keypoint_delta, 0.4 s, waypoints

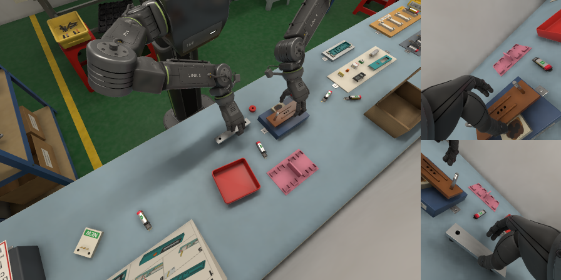R 81 612 372, 0 100 0, 56 0 -83, 40, tips 13 13 105, 20 65 106, 6 66 106, -8 33 55, -18 32 50. L 288 589 440, 0 100 0, -56 0 83, 62, tips 13 -2 104, 20 -77 106, 6 -76 105, -8 -34 55, -18 -33 50. Base. Camera 675, -1 89 46, 100 1 0

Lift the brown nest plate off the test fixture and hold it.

R499501500504499497499499504t499500500i500500500m500500500r500500500l500500500 L502529501502499496497499504i500500500m500500500r500500500l500500499 B500500500
